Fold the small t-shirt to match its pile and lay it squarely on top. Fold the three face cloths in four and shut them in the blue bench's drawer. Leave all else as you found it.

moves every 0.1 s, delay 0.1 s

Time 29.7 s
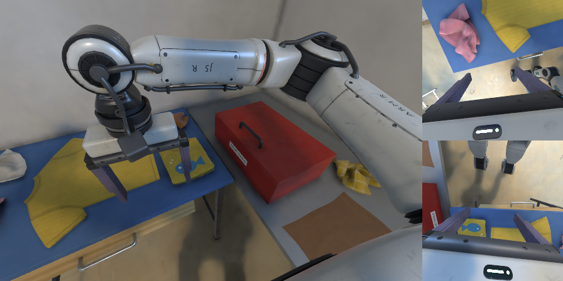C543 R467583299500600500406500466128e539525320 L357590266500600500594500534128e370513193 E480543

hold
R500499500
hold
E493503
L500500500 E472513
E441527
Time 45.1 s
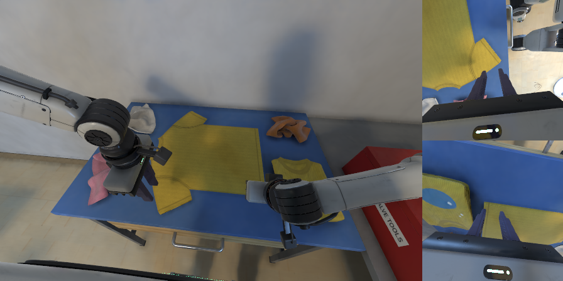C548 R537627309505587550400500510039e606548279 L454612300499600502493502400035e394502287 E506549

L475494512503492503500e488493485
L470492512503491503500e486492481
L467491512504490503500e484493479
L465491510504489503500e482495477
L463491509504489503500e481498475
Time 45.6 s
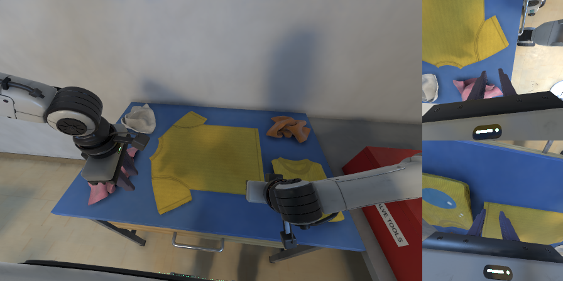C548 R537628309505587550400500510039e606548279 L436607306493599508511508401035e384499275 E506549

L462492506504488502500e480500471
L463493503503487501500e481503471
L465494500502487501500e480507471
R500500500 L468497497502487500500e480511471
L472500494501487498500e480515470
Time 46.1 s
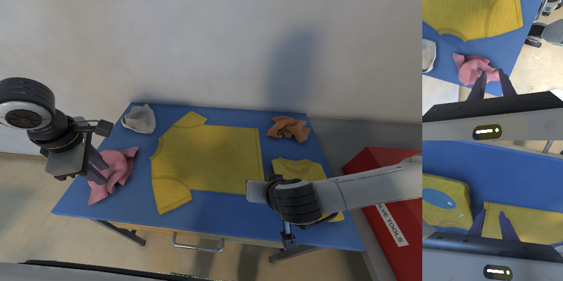C548 R537627309505587550400500510039e606548279 L419604308490599511532513406035e375501262 E506549

L478503491500488497500e482519473
L484507490499489496500e483524476
L492510490499491494500e485528478
L499513489499493493500e487532481
L507514489498495493500e489535487
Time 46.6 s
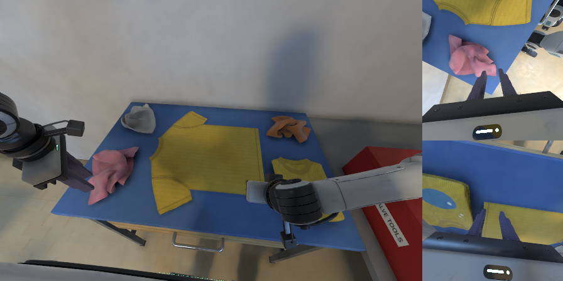C548 R537627309505587550400500510039e606547279 L410607303497600509551509414035e364513247 E506549

L514515491497497492500e491538492
L521516492497499492500e494541498
L527515494497501492500e497540505
L532513495497504492500e501539510
L535511495497506493500e503537514
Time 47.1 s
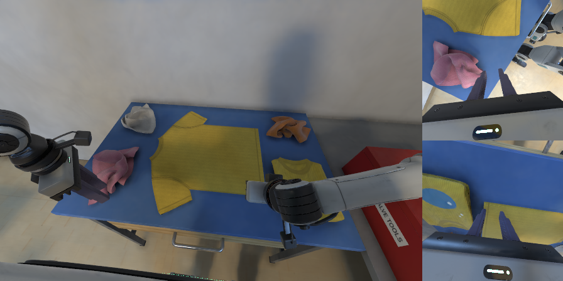C548 R537628309505587550400500510039e606548279 L421616299512599503553496415035e360533243 E506549

L537509497498508494500e507533520
L538506498498510495500e509527525
L537504497499511497500e511523527
L534502498500512498500e513519528
L532501498500513499500e514515529
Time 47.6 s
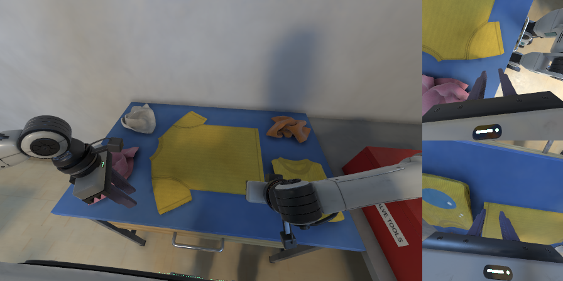C548 R537628309505587550400500510039e606548279 L441619297521598497537489408035e364550255 E506549

L528500498500513501500e516508532
L525499498501513503500e515504531
L521499499502512503500e517501529
L517499499502512504500e516498527
L513498500503511505500e515495525
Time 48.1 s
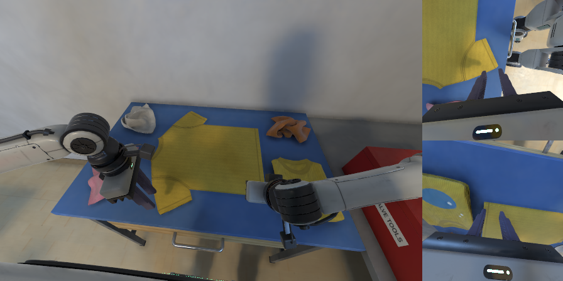C548 R537628309505587550401500510039e606548279 L455619296515599494512492401035e375554274 E506549

L510498501503510505500e514493522
L507498501503510505500e513492519
L505498502503509505500e512492517
L503498502502507505500e511492515
L502498502502505504500
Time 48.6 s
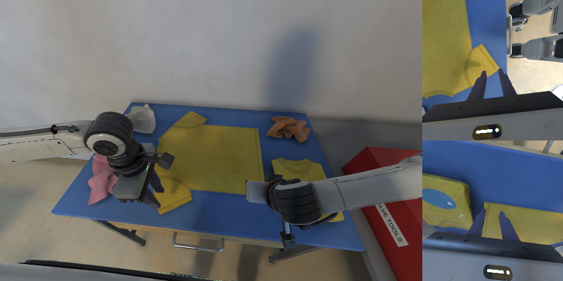C548 R537628309505587550400500510039e606548279 L459618296505600498496498400035e381551283 E506549

L501498502502504503500e507495508
L500499501502504503500
Le503495504
L501500500
hold
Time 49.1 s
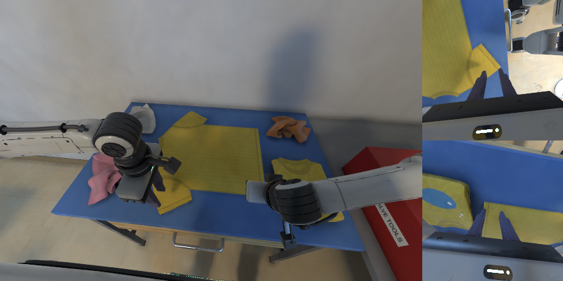C548 R537628309505587550400500510039e606548279 L459618297500600500490500401035e384549287 E506549

L500500500
hold
hold
R500502500 L500510500
R500505500 L500520500
R500506500 L500523500500501500500
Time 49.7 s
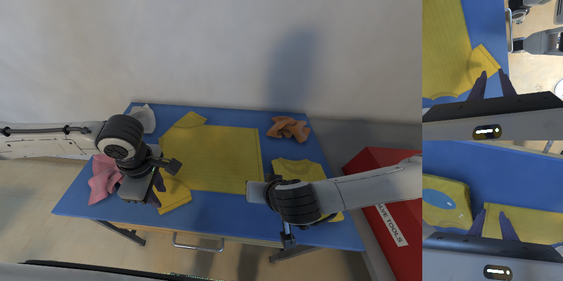C548 R537628309505587550400500510039e606548279 L459621297500600500490500401035e384549288 E506549

R500506499500501500500 L500522500
R500506499 L500523500
R500506500 L500522500500500500500
R500505500 L500515500
R500504500 L500507500
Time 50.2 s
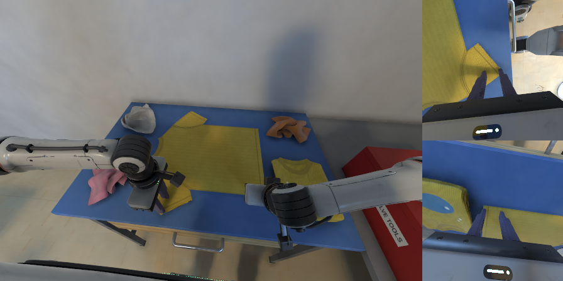C548 R537632309505587550401500511039e605550279 L459633297500600500489500401035e385555287 E506549

R500503500 L500503500
R500504500 L500503500
R500504500 L501504500
R500504499 L500504500
R500504499500500500500 L500504500
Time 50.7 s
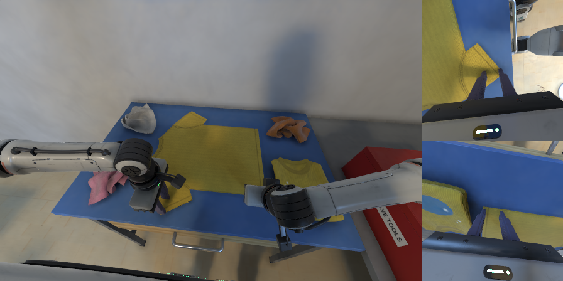C548 R537633309505586550401500511039e605551279 L459634298500600500489500401035e386556287 E506549

hold
hold
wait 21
R499504500499500500496 L500504501500500500496
R498504500
L500504502
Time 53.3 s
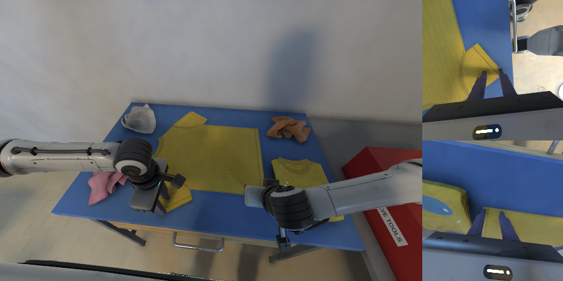C548 R537633309506586551401500511039e604551279 L459634298500600500489500401035e385556287 E506549

hold
hold
R500504499
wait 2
R499503500499500500494 L500503501500500500495
R497503500499500500490 L500503502500500500490
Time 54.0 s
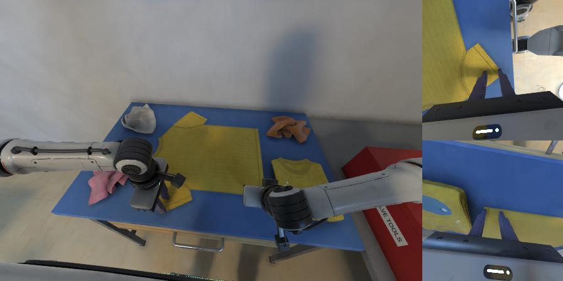C548 R536633309506586551401500511035e604552280 L459634298500600500489500401031e386556287 E506549

R497503500 L500503503
R497503500499500501490 L500503504500500501490
R496503500499500501490 L500503504500500501493
R496503500500500500490 L500503504500500500490
R497503500500500500490 L500503503
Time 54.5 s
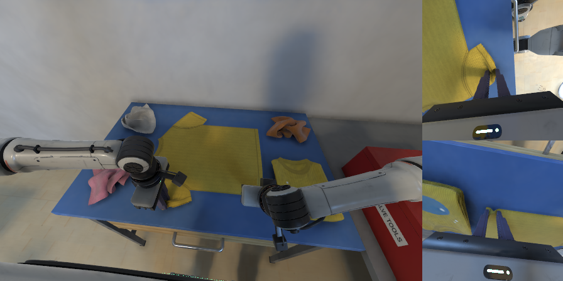C548 R535633309505586550401500511023e603552280 L459634299500600500489500401018e386556287 E506549

R497503500499500500492 L500503503500499500494
R497503501499500500493 L500503504500499500494
R497503501 L500503504500500500500
R497503500 L499503504
L499503503
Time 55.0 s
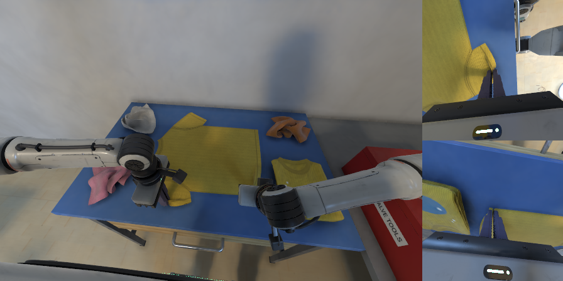C548 R533633310506586550401501511005e601552282 L460634300500600500489500401005e386556288 E506549

hold
hold
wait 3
R500499500497500501500 L500497502
R500496501495500501500 L500490504
R500494503495500501500 L501486506
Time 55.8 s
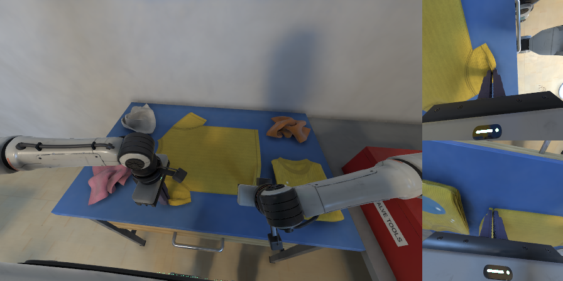C548 R533632309505587548401500511005e601551281 L460633301500600500489500401005e386555288 E506549

R500493503495500501500 L500485507
R501494503494500500500 L501485508
R501493504494500500500 L501484510e502489505
R501493505493500501500 L501484512
R501493506493500501500 L501484514
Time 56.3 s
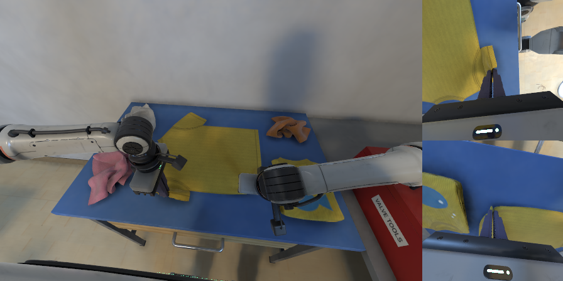C548 R533629311505592540401500511005e602547281 L460625305500600500489500401005e387551289 E506549

R500493506493500501500 L502485517
R500493507493500501500 L503485519
R501494508492500501500 L502486521
R501495508492500501500e499490502 L502488522
R501495509492500500500 L503490524
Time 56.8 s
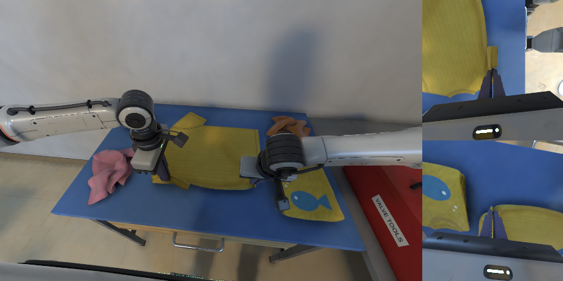C548 R533625315503596527401500511005e603542282 L461617314500600500489500401005e389547292 E506549

R501496510492500500500 L503491526
R501497511492500501500 L503493527
R501498510492500501500 L503495528
R501499510492500501500 L503498528
R501500511493500501500 L503501528
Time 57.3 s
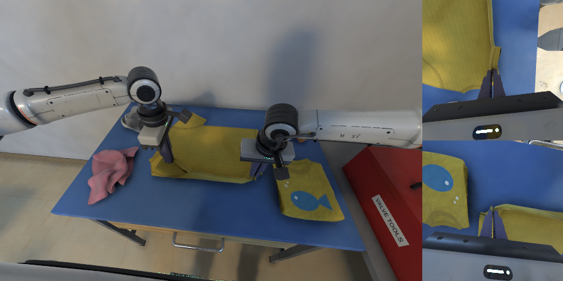C548 R534623320502599511401500511005e600540284 L463612329500600499489499401005e395545296 E506549

R502501510493500501500 L503503527
R501502510492500501500 L503505526e514498508
R501503510492500501500 L502508525
R501503509492500501500 L502510524
R501504508493500501500 L502511522
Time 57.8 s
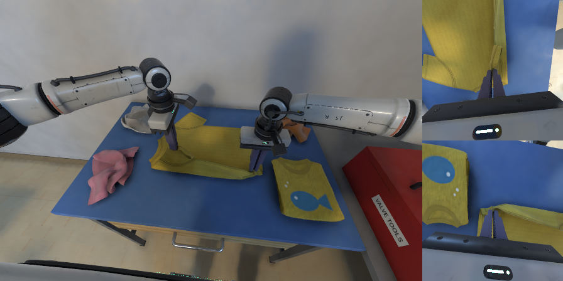C548 R534624326500600496401500511005e596541286 L464614343500600499489499401005e403545301 E506549

R501504507493500500500 L502512519
R501505506493500500500 L502514517
R500505506494500501500 L502514515
R501506505494500501500 L501514513
R501506504494500500500 L501515511
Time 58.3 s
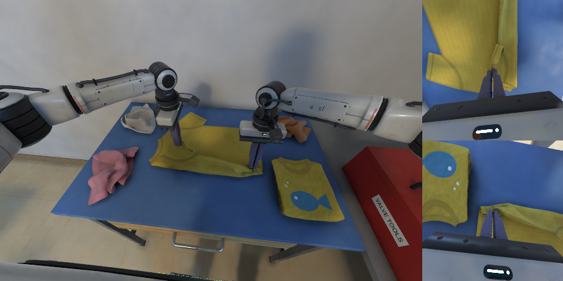C548 R535626329498598483401500510005e589544290 L465621353500600499489499401005e410548303 E506549

R500505504494500500500 L501515509
R500505503495500501500 L501514507
R500505502495500501500 L501513505
R500505501496500500500 L500511504
L499506503
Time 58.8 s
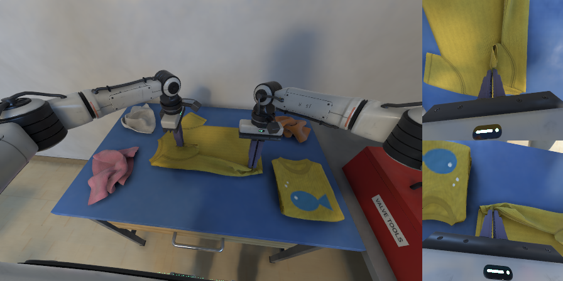C548 R535629331497596472401500510005e582547292 L466629358500600499489499401005e414552304 E506549

R500501500499500500500 L500502501
hold
hold
hold
R501501501 L500501500
R502502501 L500503500
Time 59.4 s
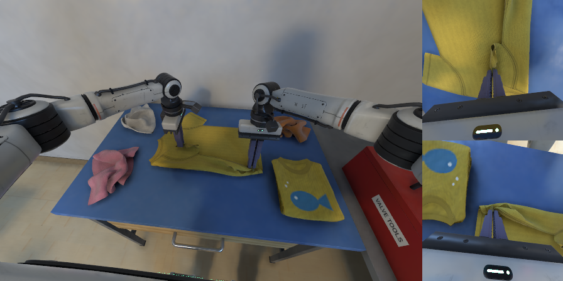C548 R535630331497595470401500510005e580548292 L466631358500600500489500401005e415553304 E506549

R501502501 L500504501
R502502502500500500511 L500503501500500500509
R503501501 L500502502
R504501500500500500518 L500501503500500500515
R504500500 L501500504
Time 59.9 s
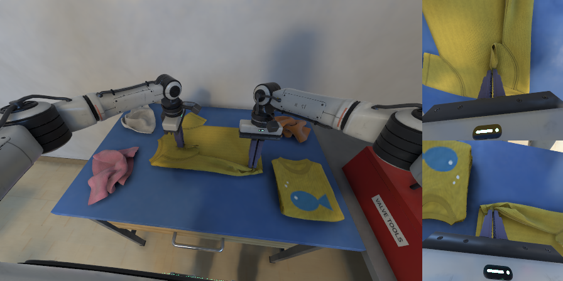C548 R536630332497595469401500511005e580549292 L466632359500600500489500401005e416553304 E506549

R504500500500500500511 L501500504500500500506
R504500500 L500500504
R504500500500500500507 L500500504500500500506
R503500500 L501500504
R503500500 L501500504
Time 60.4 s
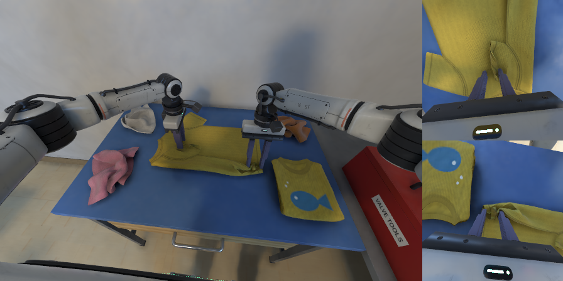C548 R538630332497595470401500511036e582549292 L466632361500600500489500401032e418553305 E506549

hold
R501500500
hold
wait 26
R501500502502500500500 L500500503
R501500505503500499500 L500501505
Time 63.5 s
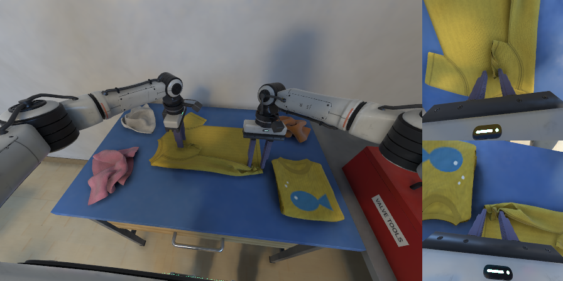C548 R539630332497595470401500511036e582548292 L466632362500600500489500401032e419553305 E506549

R501501506503500499500 L501501506
R500501507503500500500 L501501507
R501501507504500500500 L501500508
R502500508505500500500 L501500509
R501500508505500499500 L501500509
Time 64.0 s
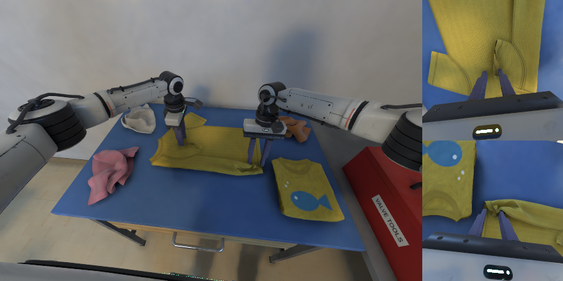C548 R540631335497597476401500511036e584548291 L466632366500600499489499401032e424553306 E506549

R501501508505500499500 L502500510
R501501509505500500500 L501500510
R502500509504500500500 L501500510
R502500509504500500500 L501500511
R501500509505500499500 L501500511
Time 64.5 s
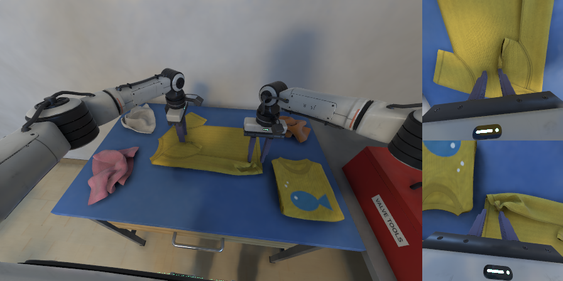C548 R540631340498599485401500511036e585547291 L467632371500600499489499401032e431553307 E506549

R502501508505500499500 L502500510
R501500508505500500500 L501500510
R501499508505500500500 L500499509
R501497508504500499500 L500497508
R501493507504500499500 L500493506
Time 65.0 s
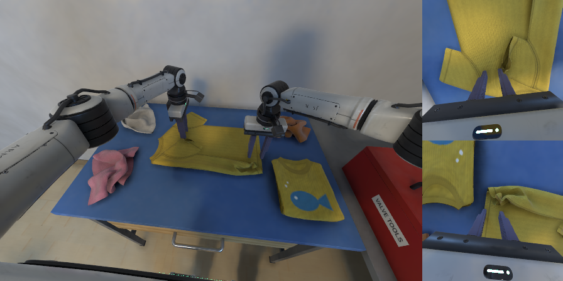C548 R541631344499600493401500511036e586546291 L467632376500600499489499401032e439552308 E506549

R500490506504500500500 L499490504
R500487506504500500500 L498487502
R500485506504500499500 L497486501
R499484506504500499500 L497486500
R499485506503500500500 L497487500
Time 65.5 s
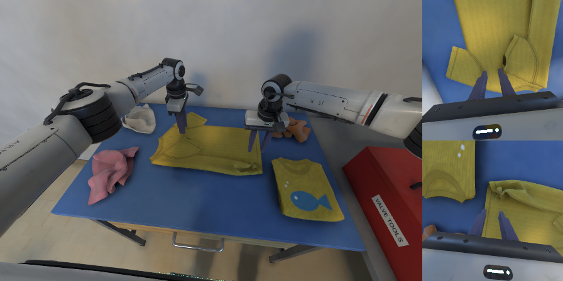C548 R541625348500600501401500511036e588543290 L467626378500600500489500401032e441549308 E506549

R500491503502500500500 L499491500
R500497501
R500500500 L500500500
hold
R499500498499501500496
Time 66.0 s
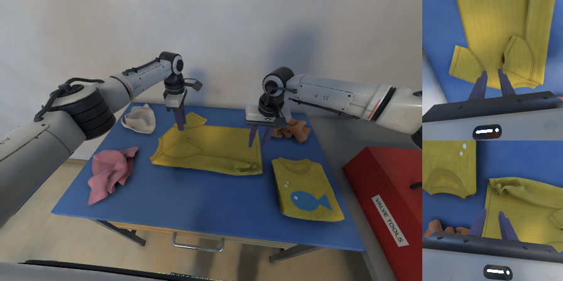C548 R541621349501600504401500511036e589541290 L466623378500600500489500401032e439548308 E506549

R497501492497505501500
R493502484495509502491
R491502480494511502500
R491502480494512502486e502499499
R491502480494512502500
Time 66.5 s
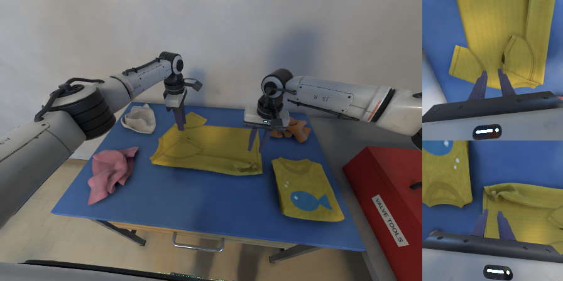C548 R538621343499600498402499522027e589541290 L466623378500600500489500401032e439548308 E506549

R491502480493511503495
R491502480493511503500
R491502480493511502496
R491502481494511502500
R492503484494511502500
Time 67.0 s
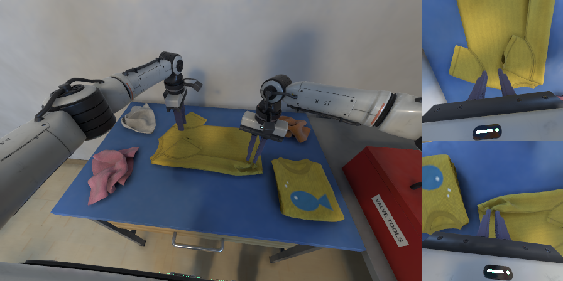C548 R534623333493599487410499543013e591542289 L466623378500600500489500401032e439548308 E506549

R494506487495507502500
R497508490497502502500
R498509493498500502500
R499509495498500501500
R500509496498500501500
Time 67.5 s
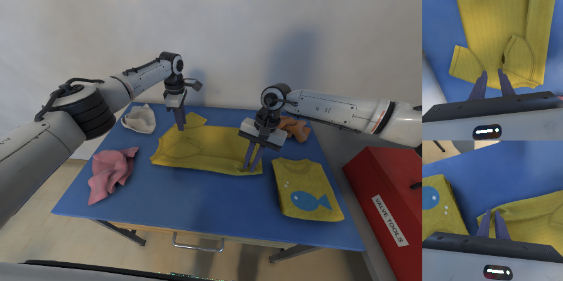C548 R531626326488597480415499552013e592545288 L466623378500600500489500401032e439548308 E506549

R501508498498500501500
R503507502
R505506506
R507505508
R508504510
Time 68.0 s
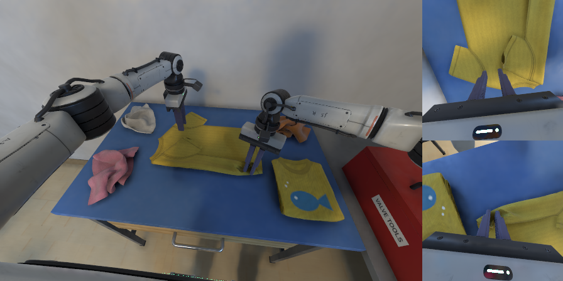C548 R532630326486597478415500552013e591548288 L466623378500600500489500401032e439548308 E506549

R508502511501500499500
R508501511502499499500
R507501511503499498500
R507501511503500498500
R507501511503501498500
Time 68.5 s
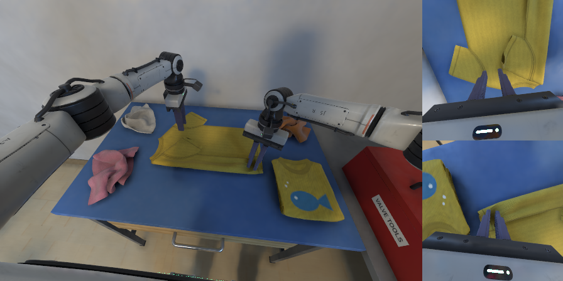C548 R536631332489597481414500551013e590548289 L466623378500600500489500401032e439548308 E506549

R508501511503500498500
R508500511503500498500
R507500511503500499500
R507501510503500499500
R507501511503500498500
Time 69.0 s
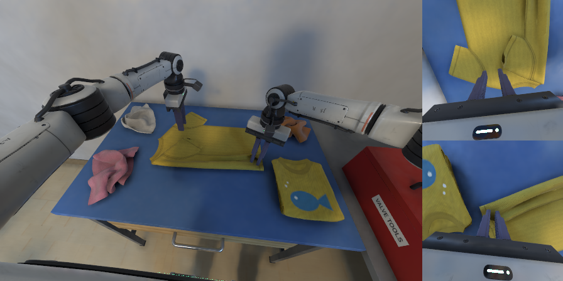C548 R540632338491598485414500552013e590547289 L466623378500600500489500401032e439548308 E506549

R508500511504500498500
R507500511503500498500
R507499510503500498500
R506498510503500498500
R505495510504499498500
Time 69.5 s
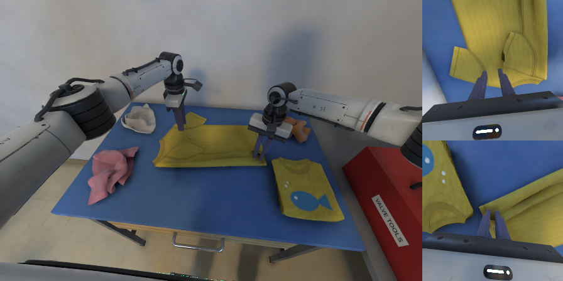C548 R544632343494599491414500552013e589547289 L466623378500600500489500401032e439548308 E506549

R503492510505497497500
R502489510506496497500
R501488509506496497500
R501487509505496497500
R501488508505496497500
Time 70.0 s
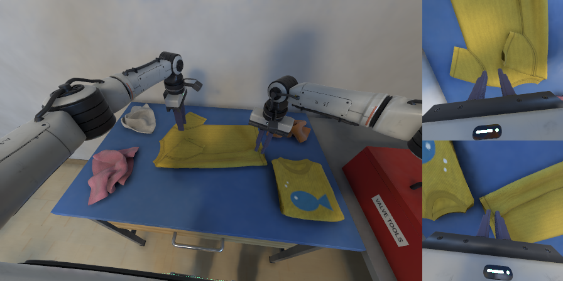C548 R546627349499600500412499547013e589543289 L466623378500600500489500401032e439548308 E506549

R500492505
hold
hold
hold
R499503505500495500500 L492503491500499500500e472500498
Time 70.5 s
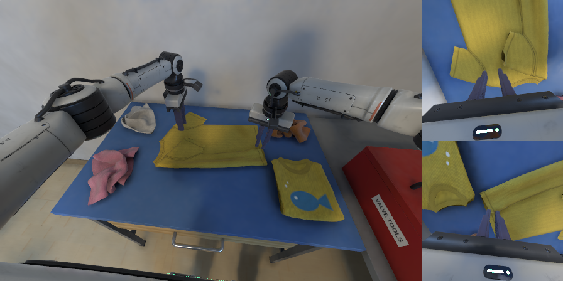C548 R546624351502600505410500544013e590541290 L466623378500600500489500401032e439548308 E506549

R498505510500490500500 L483506481500498500500
R497506513500487500500 L477508474500498500500
R496507514500485500500 L477508471500498500500
R498508515501485500500 L477508472500497500500
R498508514501485500500 L479508474499497500500
